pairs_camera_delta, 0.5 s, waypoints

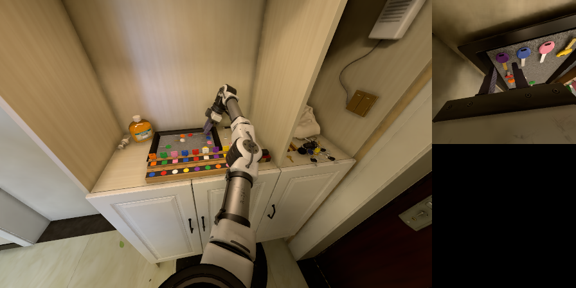R -57 -78 784, -50 72 47, 14 61 -78, 34. Base. Head -12 38. Camera 456, 0 -79 -61

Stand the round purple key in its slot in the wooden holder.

position x=+4 y=+9 z=+7 | head pan=-0.1 tilt=+0.0
